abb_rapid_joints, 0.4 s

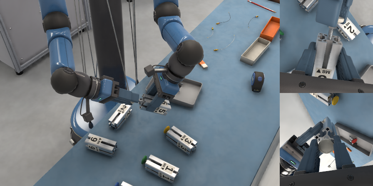R joints -6 30 70 59 -90 -139, 611 32 164, 0 86 -51, -48 -44 -76, 29. L joints -1 31 78 32 -106 101, 610 91 137, 0 -50 -86, -100 0 0, 40. Torso joints 708. Camera 1245 -43 870, -68 11 -73, 16 99 0
T_ROB_R: MoveAbsJ [-6.0,30.2,70.0,59.1,-90.1,-139.4], vmax, fine, tool0;
T_ROB_R: g_MoveTo 29.2;
T_ROB_L: MoveAbsJ [-1.3,30.9,78.5,31.5,-105.9,101.2], vmax, fine, tool0;
T_ROB_L: g_MoveTo 39.8;
Set_torso [707.9];

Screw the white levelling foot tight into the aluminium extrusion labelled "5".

T_ROB_R: MoveAbsJ [-6.0,30.4,69.8,59.1,-90.4,-84.5], vmax, fine, tool0;
T_ROB_R: g_MoveTo 27.2;
T_ROB_L: MoveAbsJ [-1.4,30.8,78.6,31.3,-105.9,101.4], vmax, fine, tool0;
T_ROB_L: g_MoveTo 0.3;
